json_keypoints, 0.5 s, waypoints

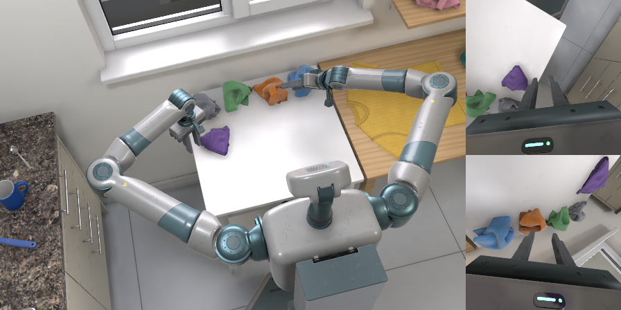R 755 -123 927, 55 55 -64, -13 80 58, 46. L 557 294 970, 0 0 -100, -57 82 0, 30. Base. Camera -485 254 2536, 52 -5 -85, -22 -97 -8
{"right": {"points": [689.3, -189.0, 1003.7, 759.0, -150.1, 908.2, 750.6, -96.8, 946.7]}, "left": {"points": [556.9, 293.9, 1089.6, 542.6, 314.5, 969.7, 570.9, 273.8, 969.6]}, "base": [0.0, 0.0, 0.000]}

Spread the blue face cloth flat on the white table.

{"right": {"points": [749.2, -279.4, 972.4, 786.0, -228.9, 864.7, 837.0, -220.9, 906.3]}, "left": {"points": [556.9, 294.0, 1089.7, 542.6, 314.6, 969.7, 570.9, 273.9, 969.6]}}
